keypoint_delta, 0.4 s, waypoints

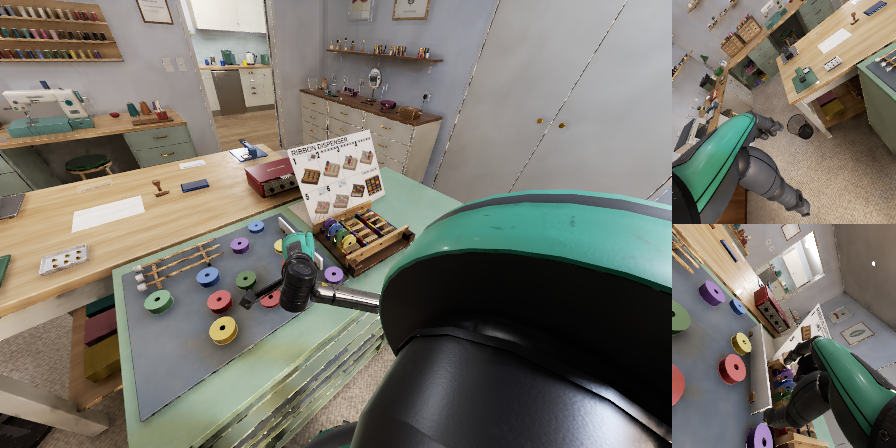R -72 449 411, 18 83 53, -39 -43 81, 46, tips 15 5 125, 15 88 126, 6 43 74, -10 40 66, -22 39 60. L -564 108 -185, 0 100 0, 74 0 -67, 96, tips 15 12 123, 21 -106 124, 4 -106 125, -13 -107 122, -28 -104 102. Base. Head -48 37. Camera 563, 3 63 77, 100 -4 0

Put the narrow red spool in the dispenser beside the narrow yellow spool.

R433538438547453551500485512t500499500i500500500m500500500r500500500l500500500 L500500500500500499500500500 B500500500
